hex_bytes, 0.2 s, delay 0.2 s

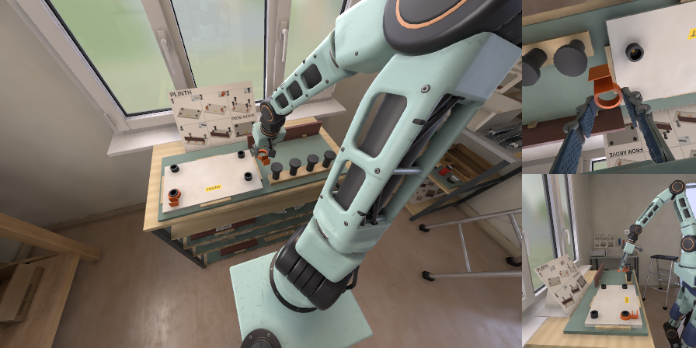R 6 512 518, -13 93 35, -94 1 -35, 47. Base. Head -17 52. Camera 675, 0 79 62, 100 0 0

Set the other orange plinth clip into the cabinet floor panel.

8978598EF80F7F582DBD6800800800800800
